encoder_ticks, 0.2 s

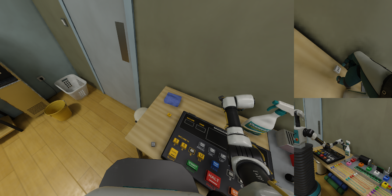R joints 29 32 62 1 -64 21, 514 -594 39, -15 -21 -97, 82 -58 0, 23, tips 15 20 124, 15 73 125, 7 43 74, -10 40 66, -21 39 59. Torso joints 399. Base. Camera 76 -1 649, 66 4 -75, 5 -100 0
2381,2416,2753,2065,1314,2283,23,15,20,124,15,73,125,7,43,74,-10,40,66,-21,39,59,399,0,0,2048

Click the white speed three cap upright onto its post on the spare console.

2395,2406,2705,2056,1354,2276,23,15,21,124,16,73,125,7,43,74,-10,40,66,-21,39,59,399,0,0,2048
